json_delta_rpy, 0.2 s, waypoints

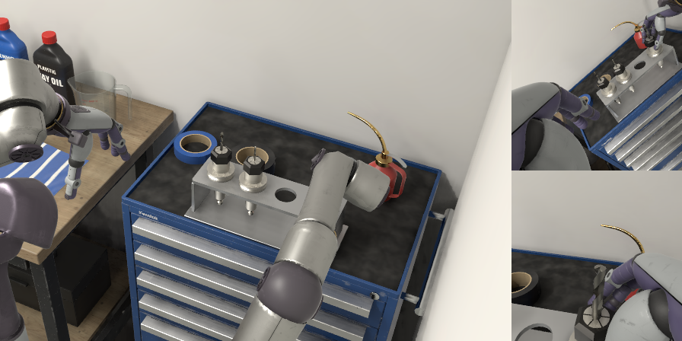R 662 -243 1112, 15 51 -85, 98 -17 7, 49, tips 16 19 137, 25 84 138, 5 83 138, -14 80 134. L 312 76 1317, 0 0 -100, -99 15 0, 106, tips 17 12 136, 28 -115 137, 6 -116 138, -18 -116 134. Camera -425 -456 2064, 73 25 -64, 36 -93 6

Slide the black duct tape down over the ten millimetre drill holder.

{"right": {"position": {"x": -0.1, "y": 0.2, "z": -0.7}, "rotation": {"roll": 0.0, "pitch": 0.1, "yaw": 0.0}, "grip": 0.51, "thumb": {"thumb_x": 0.0, "thumb_y": -2.0, "thumb_z": 0.0}, "index": {"index_x": 0.7, "index_y": 2.6, "index_z": 0.0}, "middle": {"middle_x": 0.0, "middle_y": 2.0, "middle_z": 0.0}, "ring": {"ring_x": -0.4, "ring_y": 5.6, "ring_z": -0.1}}}
